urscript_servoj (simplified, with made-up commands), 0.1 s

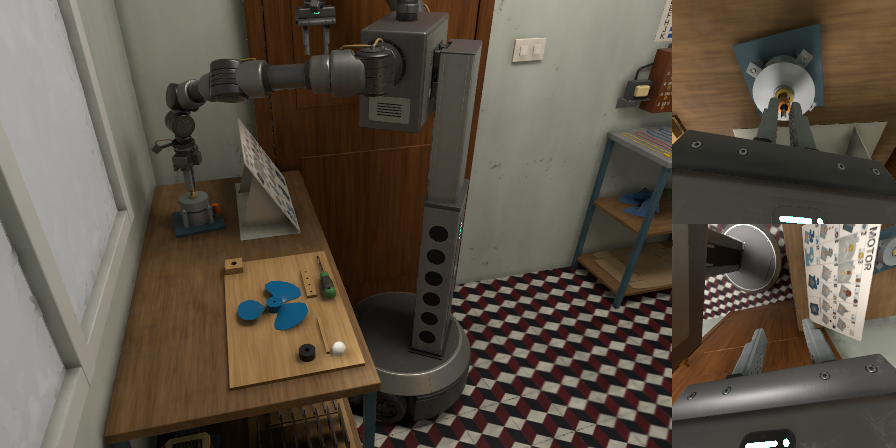R joints 152 -3 -102 110 -46 52 -87, 311 45 533, 0 0 -100, 82 58 0, 48. L joints 88 17 -120 46 -66 19 -40, 661 300 143, 0 0 -100, 27 -96 0, 15. Torso joints 850. Base. Camera -280 1459 842, 30 -80 -52, -94 -35 -2
right: servoj([2.6596, -0.0459, -1.7807, 1.9223, -0.7983, 0.9044, -1.5256])
right: rq_move(145)
left: servoj([1.5317, 0.3018, -2.0882, 0.8089, -1.1453, 0.3257, -0.7041])
left: rq_move(220)
set_torso([0.850])
set_base([0.000, 0.000, 0.0000])

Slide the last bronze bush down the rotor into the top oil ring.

right: servoj([2.6602, -0.0453, -1.7798, 1.9233, -0.7983, 0.9045, -1.5248])
left: servoj([1.5223, 0.2994, -2.0900, 0.8004, -1.1372, 0.3242, -0.7059])
left: rq_move(230)
set_base([0.000, 0.000, -0.0005])
